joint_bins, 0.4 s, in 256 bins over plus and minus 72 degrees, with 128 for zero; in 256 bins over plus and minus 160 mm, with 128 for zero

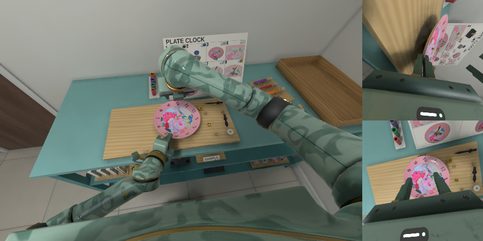R joints 62 14 -61 106 84 -135 -64, 505 -42 201, 45 0 -89, 2 -100 1, 55. L joints 14 24 -64 115 -16 -62 -17, 404 2 58, 82 -37 -44, 39 -20 90, 4. Torso joints 357. Base. Head -8 56. Camera 130 -10 581, 56 -8 -83, -14 -99 0

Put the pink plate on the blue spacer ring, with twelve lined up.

128 128 128 128 128 128 128 127 128 128 128 127 127 129 129 0 128 128 128 128 128 128
